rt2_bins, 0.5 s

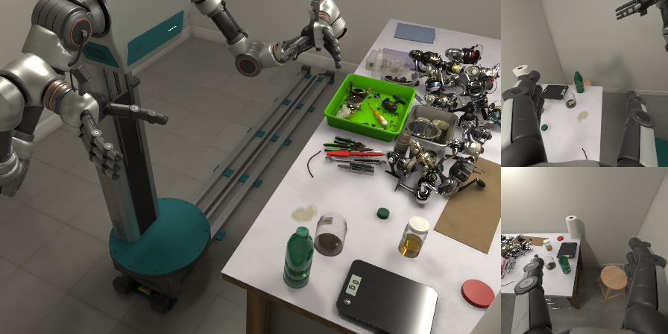R 441 -473 479, 95 8 -30, 9 -100 2, 126, tips 0 -75 145, 23 74 147, 0 74 147, -23 74 147. L 553 118 404, 22 -95 -21, -97 -18 -19, 126, tips 0 76 145, 23 -74 147, 0 -74 147, -23 -74 147. Camera 895 -933 953, -33 68 -66, 89 46 2

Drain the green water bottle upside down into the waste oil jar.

0 146 137 116 128 128 130 36 128 138 128 128 118 128 128 118 128 128 118 128 128 128 128 128 128 128 0 128 128 128 128 128 128 128 128 128 128 128 128
